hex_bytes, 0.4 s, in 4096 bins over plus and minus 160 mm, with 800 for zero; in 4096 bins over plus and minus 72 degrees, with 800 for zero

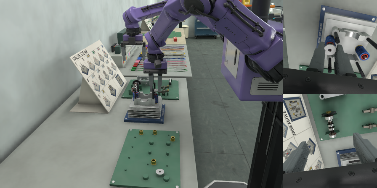R -48 307 1208, 0 100 0, 99 0 -14, 94. L 50 374 940, 0 100 -1, -99 0 14, 24. Base. Camera 496, -1 39 92, 100 3 0

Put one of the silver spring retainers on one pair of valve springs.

8008008008008008000007FB80A847800800800C4E800800800
